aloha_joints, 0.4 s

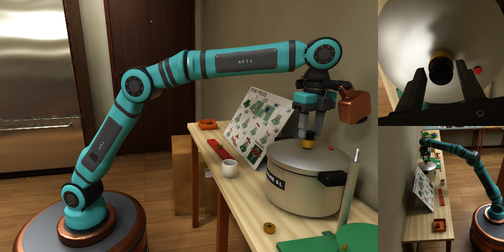R joints -28 30 54 0 95 53, 843 412 220, 0 0 -100, 43 90 0, 42. Camera 1087 -311 464, -69 66 -31, 69 72 -1
[-0.486, 0.528, 0.944, -0.004, 1.666, 0.930, 0.38]

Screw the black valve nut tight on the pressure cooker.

[-0.485, 0.525, 0.950, 0.002, 1.659, -0.189, 0.38]
